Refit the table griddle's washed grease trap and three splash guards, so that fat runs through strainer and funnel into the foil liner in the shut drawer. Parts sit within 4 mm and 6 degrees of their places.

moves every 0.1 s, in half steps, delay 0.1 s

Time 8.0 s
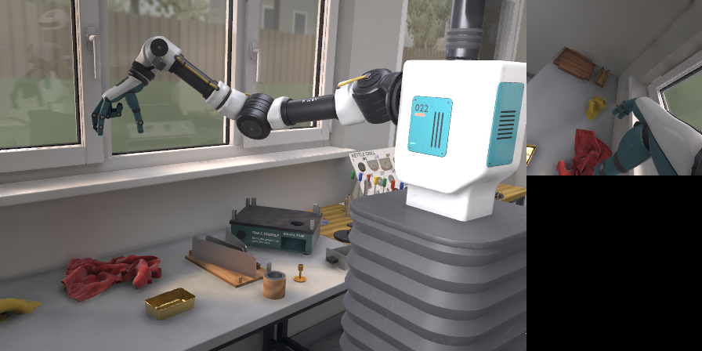C512 R408540555503600502409503458087t515496625i524598626m506598626r490540566l478539560e499526562

R509608464503540494500
R519608468501540496500
R528606471501540496500
R536604474500540497500
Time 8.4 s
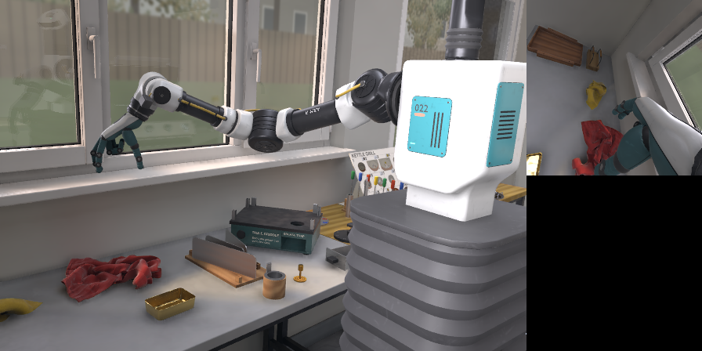C512 R410563549508600502401508486087t515496625i524598626m506598626r490540566l478539560e506536567

R543606475500540500500
R548602479500538500500
R550600479499538501500
R553602482500538503500
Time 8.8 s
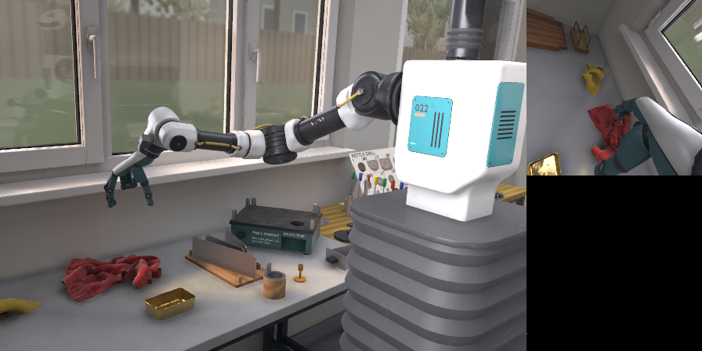C512 R419585544509600500401509513087t515496625i524598626m506598626r490540566l478539560e514545570

R555602483502538504500
R556602484502540504500
R556598484502540504500
R556600484502538504500
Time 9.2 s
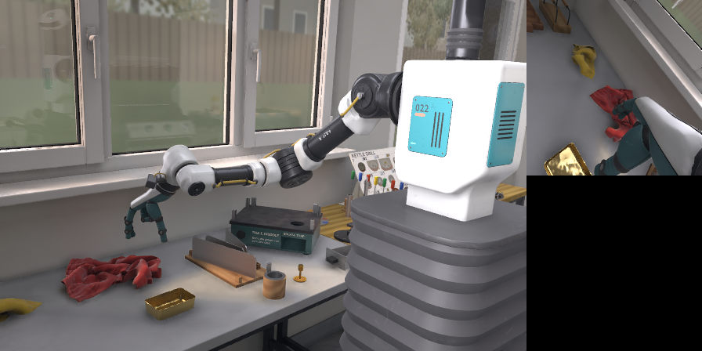C512 R431610540505600498410505544087t515496625i524598626m506598626r490540566l478539560e526564563

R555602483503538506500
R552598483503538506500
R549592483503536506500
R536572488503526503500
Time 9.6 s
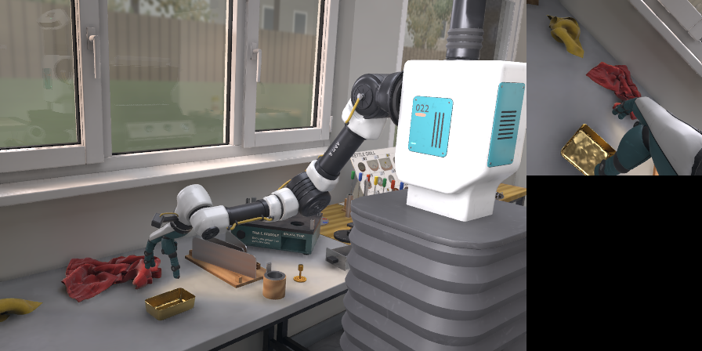C512 R441628538501600499423502564087t515496625i524598626m506598626r490540566l478539560e534575553

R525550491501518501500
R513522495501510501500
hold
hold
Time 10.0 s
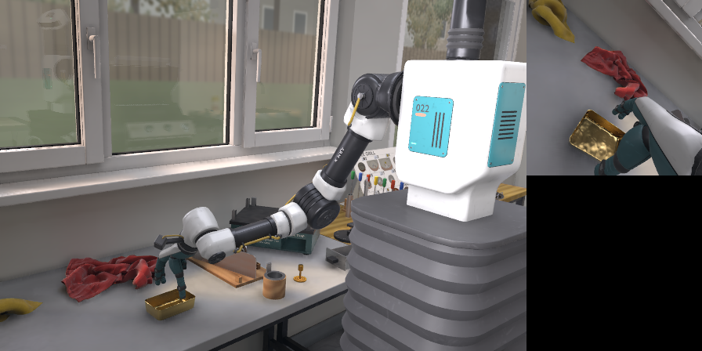C512 R445638536500600500431500572087t515496625i524598626m506598626r490540566l478539560e539581545

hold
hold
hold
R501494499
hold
